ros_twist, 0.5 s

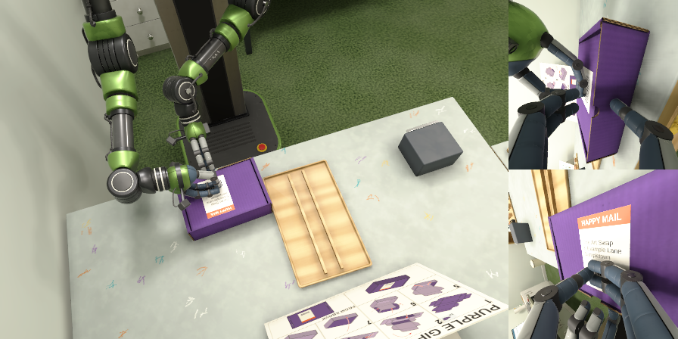R 590 -106 83, 5 64 -76, 3 -77 -64, 0, tips 0 -8 144, 12 1 145, -12 1 145. L 527 -110 72, 95 4 -31, -31 -1 -95, 44, tips 0 33 146, 12 -28 147, -12 -28 147. Base. Camera 1051 -63 974, -47 7 -88, 30 95 -8

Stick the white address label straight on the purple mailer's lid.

right_twist: {linear: {x: -0.004, y: 0.001, z: 0.002}, angular: {x: 0.00, y: 0.00, z: 0.00}}
right_gripper: {position: 0.000}
right_thumb: {thumb_x: 0.000, thumb_y: 0.002, thumb_z: 0.001}
right_index: {index_x: 0.000, index_y: 0.000, index_z: 0.000}
right_middle: {middle_x: 0.000, middle_y: 0.000, middle_z: 0.000}
left_twist: {linear: {x: -0.001, y: 0.000, z: 0.000}, angular: {x: 0.00, y: 0.00, z: 0.00}}
left_gripper: {position: 0.041}
left_thumb: {thumb_x: 0.000, thumb_y: -0.002, thumb_z: 0.000}
left_index: {index_x: 0.000, index_y: 0.000, index_z: 0.000}
left_middle: {middle_x: 0.000, middle_y: 0.000, middle_z: 0.000}
cmd_vel: {linear: {x: 0.000, y: 0.000}, angular: {z: 0.000}}
